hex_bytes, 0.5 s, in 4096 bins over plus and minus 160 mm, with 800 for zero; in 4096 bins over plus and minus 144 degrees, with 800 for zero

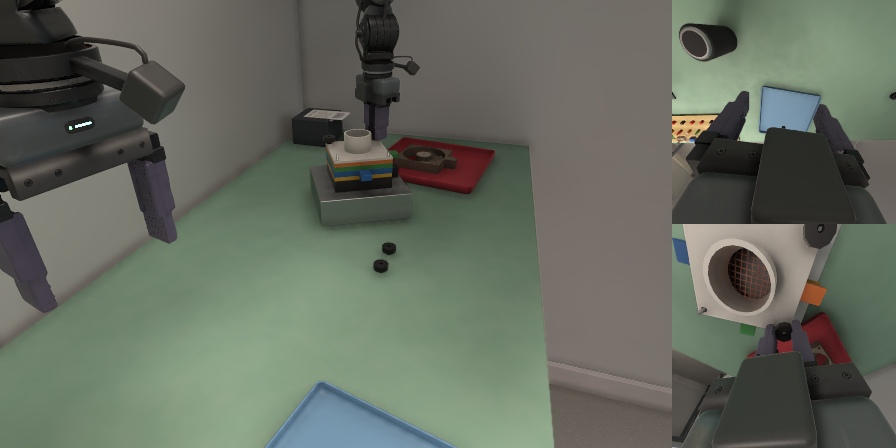R 85 304 950, 0 100 0, -58 0 81, 24. L -186 185 281, 0 100 0, 53 0 84, 94. Base. Camera 453, -1 50 87, 100 2 0

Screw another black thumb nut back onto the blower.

8008008008017FFA57FFF800800800800800800000800800800
